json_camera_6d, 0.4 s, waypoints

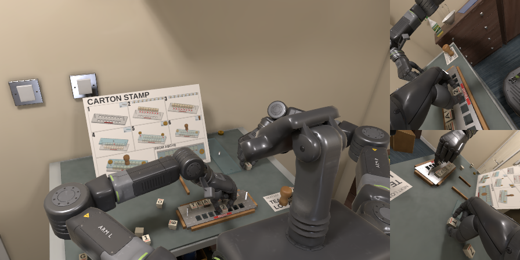R 198 127 1137, -8 86 50, -91 15 -40, 15, tips 15 26 124, 15 68 125, 7 43 74, -10 40 66, -22 39 59. L 87 238 938, 2 84 54, -93 22 -30, 5, tips 16 -33 125, 16 -62 125, 7 -45 63, -10 -43 56, -22 -41 51. Base. Camera 723, 4 -85 -52
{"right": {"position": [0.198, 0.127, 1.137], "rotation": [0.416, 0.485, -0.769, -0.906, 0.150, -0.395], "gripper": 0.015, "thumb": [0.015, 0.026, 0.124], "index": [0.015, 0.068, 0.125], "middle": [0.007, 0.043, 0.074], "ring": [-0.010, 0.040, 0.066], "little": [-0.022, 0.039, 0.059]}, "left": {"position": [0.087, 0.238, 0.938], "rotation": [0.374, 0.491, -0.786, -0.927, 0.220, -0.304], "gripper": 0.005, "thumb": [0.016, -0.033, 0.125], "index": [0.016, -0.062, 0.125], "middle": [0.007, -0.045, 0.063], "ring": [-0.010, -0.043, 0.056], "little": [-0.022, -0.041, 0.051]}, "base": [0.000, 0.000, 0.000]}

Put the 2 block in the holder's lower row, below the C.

{"right": {"position": [0.198, 0.127, 1.137], "rotation": [0.416, 0.485, -0.770, -0.906, 0.150, -0.395], "gripper": 0.012, "thumb": [0.015, 0.030, 0.124], "index": [0.015, 0.063, 0.125], "middle": [0.007, 0.043, 0.074], "ring": [-0.010, 0.040, 0.065], "little": [-0.021, 0.039, 0.059]}, "left": {"position": [0.087, 0.238, 0.938], "rotation": [0.375, 0.492, -0.786, -0.927, 0.220, -0.304], "gripper": 0.000, "thumb": [0.015, -0.040, 0.122], "index": [0.017, -0.056, 0.123], "middle": [0.007, -0.045, 0.063], "ring": [-0.010, -0.043, 0.056], "little": [-0.022, -0.042, 0.051]}, "base": [0.000, 0.000, 0.000]}
